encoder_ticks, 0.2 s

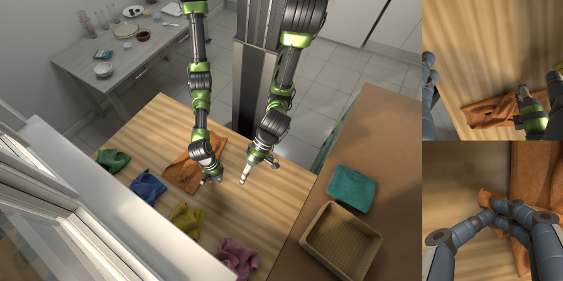R joints -35 27 65 26 -75 120, 528 129 864, 1 -15 -99, 3 -99 16, 0, tips 0 -5 141, 12 6 144, -12 6 144. L joints 16 -1 132 16 -94 154, 460 306 1041, 3 8 -100, 96 -27 1, 126, tips 0 76 145, 12 -74 147, -12 -74 146. Torso joints 698. Base. Camera 820 407 1833, -40 -35 -85, -57 82 -7
1649,2353,2791,2349,1192,3416,0,0,-5,141,12,6,144,-12,6,144,2227,2042,3554,2233,980,3796,126,0,76,145,12,-74,147,-12,-74,146,698,0,0,2048

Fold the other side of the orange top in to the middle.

1679,2351,2805,2384,1166,3370,0,0,6,135,12,-4,139,-12,-5,139,2227,2042,3553,2233,980,3796,126,0,75,145,12,-74,147,-12,-74,147,698,0,0,2048
